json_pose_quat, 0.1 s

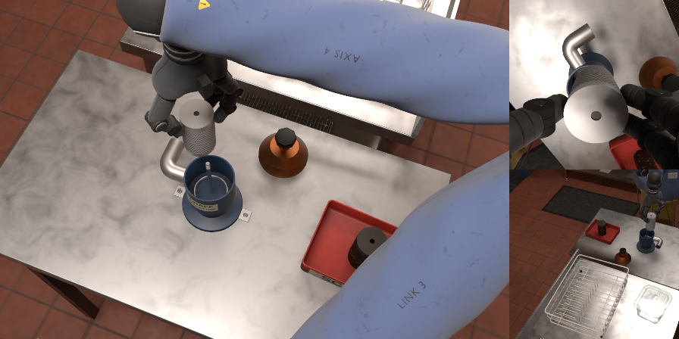R 561 -360 1150, 1 0 -100, 28 -96 0, 46, tips 0 -35 176, 15 33 178, -15 34 178. Camera 87 -288 1918, 42 -16 -90, -31 -95 2
{"arm": {"position": [0.561, -0.360, 1.150], "rotation": [0.001, 0.990, 0.142, 0.006], "gripper": 0.046, "thumb": [0.000, -0.035, 0.176], "index": [0.015, 0.033, 0.178], "middle": [-0.015, 0.034, 0.178]}}

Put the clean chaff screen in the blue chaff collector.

{"arm": {"position": [0.534, -0.362, 1.135], "rotation": [0.000, 0.990, 0.142, -0.002], "gripper": 0.031, "thumb": [0.000, -0.007, 0.166], "index": [0.015, 0.010, 0.172], "middle": [-0.015, 0.011, 0.171]}}
